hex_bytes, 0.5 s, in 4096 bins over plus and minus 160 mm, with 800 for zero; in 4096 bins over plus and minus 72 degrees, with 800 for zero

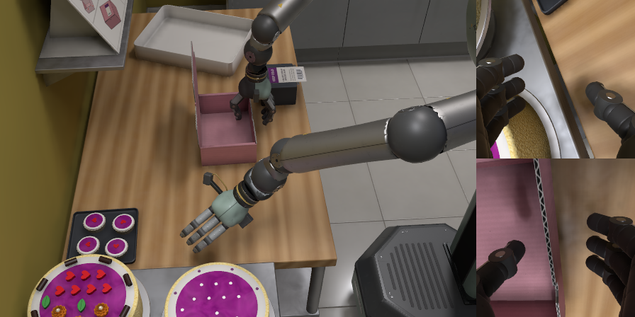R 24 1120 1236, -7 100 1, 100 7 6, 59, tips 0 -39 145, 23 37 146, 0 37 147, -23 38 146. L -107 1074 774, -69 71 -15, 34 51 79, 58, tips 0 39 145, 23 -37 147, 0 -37 146, -23 -37 147. Base. Camera 1992, -1 73 69, 100 2 0

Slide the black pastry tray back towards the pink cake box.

81080D50880080080086980080080080080080080080080080080080080280180580080080087F800800800800800800800800800800800800800800800
